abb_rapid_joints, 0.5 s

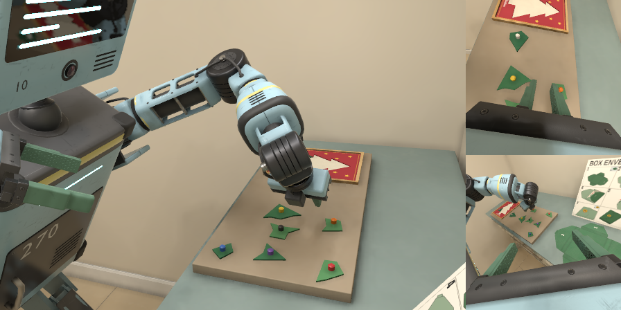R joints 108 54 -14 143 -80 89 43, 352 -169 297, 58 64 -50, 73 -68 -3, 110. L joints 146 20 -120 87 -90 105 142, 570 245 85, 7 67 -74, 100 -9 0, 28. Torso joints 349. Base. Camera 727 -542 522, -35 85 -38, 93 36 -5
T_ROB_R: MoveAbsJ [107.7,53.6,-13.5,143.4,-80.4,89.0,42.8], vmax, fine, tool0;
T_ROB_R: g_MoveTo 110.0;
T_ROB_L: MoveAbsJ [146.1,19.6,-120.3,87.1,-89.8,105.2,142.3], vmax, fine, tool0;
T_ROB_L: g_MoveTo 28.1;
Set_torso [349.4];
Set_base [0.0,0.0,0.0];

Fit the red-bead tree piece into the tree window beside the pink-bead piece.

T_ROB_R: MoveAbsJ [107.8,53.6,-13.5,143.3,-80.3,89.0,42.8], vmax, fine, tool0;
T_ROB_L: MoveAbsJ [141.5,2.0,-116.4,71.7,-92.6,102.9,133.4], vmax, fine, tool0;
Set_base [-0.2,0.1,0.0];
